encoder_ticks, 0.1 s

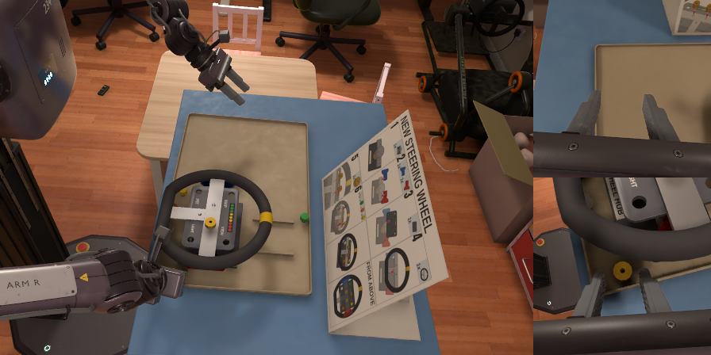R joints 86 82 -122 115 -35 13 -141, 365 -239 47, 10 57 -82, 98 -18 0, 39. L joints 86 85 -121 130 -7 -38 -87, 479 262 133, 74 -11 -66, -14 -99 0, 48. Torso joints 806. Base. Camera 520 -713 919, 3 66 -75, 100 4 8
3027,2982,655,3360,1654,2191,440,39,3023,3016,671,3531,1963,1619,1053,48,806,0,0,2048

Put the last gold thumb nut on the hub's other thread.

3024,2977,654,3359,1659,2189,441,39,3023,3016,671,3531,1963,1619,1053,48,806,0,0,2048
